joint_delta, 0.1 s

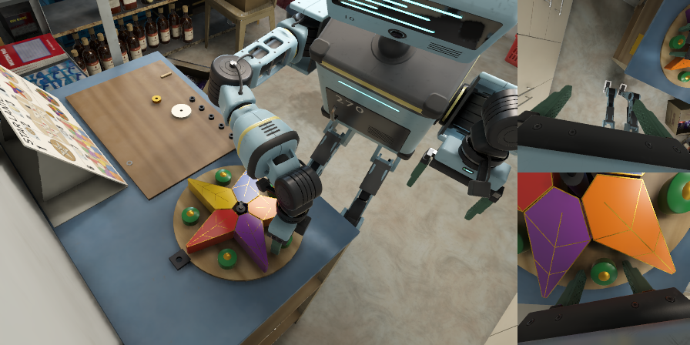R joints 126 6 -97 78 -85 85 -25, 540 21 24, 0 1 -100, -99 -10 0, 66. L joints 157 57 -90 122 -58 104 -111, 377 251 238, 0 0 -100, 0 -100 0, 110. Torso joints 325. Base. Camera 934 151 784, -53 -30 -79, -59 80 9

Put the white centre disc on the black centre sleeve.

R500499500498502501499508 B500500500
